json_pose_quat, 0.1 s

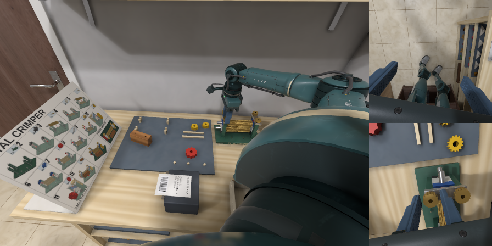R 392 -576 129, 0 0 -100, 76 -65 0, 33. L 360 329 298, 0 0 -100, 49 -87 0, 110. Base. Head -42 41. Camera 92 -56 593, 56 -51 -66, -67 -74 0
{"right": {"position": [0.392, -0.576, 0.129], "rotation": [0.001, -0.907, -0.421, 0.000], "gripper": 0.033}, "left": {"position": [0.360, 0.329, 0.298], "rotation": [0.000, 0.968, 0.252, 0.002], "gripper": 0.110}, "base": [0.000, 0.000, 0.000], "head": [-0.733, 0.715]}

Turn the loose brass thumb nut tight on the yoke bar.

{"right": {"rotation": [0.001, -0.770, -0.638, 0.000]}}
